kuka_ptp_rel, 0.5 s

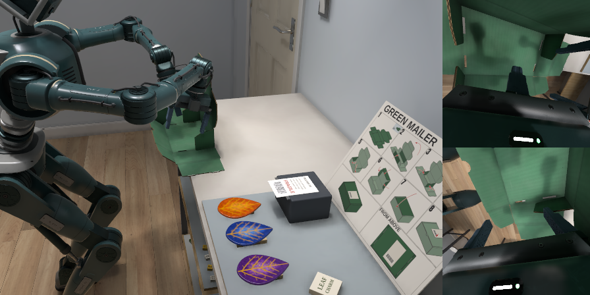R joints 86 27 -84 80 98 -103 -38, 474 -131 876, -28 -1 -96, 96 4 -28, 109. L joints 94 25 -97 103 84 -63 82, 467 -10 876, 21 -33 -92, 1 -94 34, 0. Torso joints 307. Base. Camera 329 -1344 1479, 19 85 -49, 98 -22 0

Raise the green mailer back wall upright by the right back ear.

R: PTP_REL {A1 0.44, A2 -0.10, A3 -0.38, A4 -0.52, A5 0.71, A6 -0.18, A7 -0.26}
R: GRIP(109.9)
L: PTP_REL {A1 -4.18, A2 -1.45, A3 -0.63, A4 24.39, A5 -28.40, A6 -0.76, A7 37.08}
SET_torso({t1 -2.3})
